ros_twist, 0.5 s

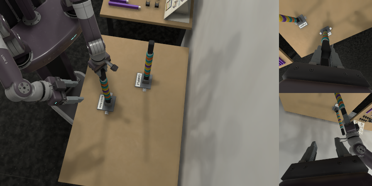R 452 -170 666, 33 62 -71, -88 47 0, 60. L 382 21 467, 0 0 -100, -11 -99 0, 29. Base. Camera 845 -329 1568, -21 32 -93, 78 63 4

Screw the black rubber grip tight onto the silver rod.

right_twist: {linear: {x: 0.000, y: 0.000, z: 0.000}, angular: {x: 0.00, y: 0.00, z: 0.00}}
right_gripper: {position: 0.060}
left_twist: {linear: {x: 0.001, y: 0.000, z: 0.002}, angular: {x: 0.00, y: 0.01, z: -0.27}}
left_gripper: {position: 0.018}
cmd_vel: {linear: {x: 0.000, y: 0.000}, angular: {z: 0.000}}
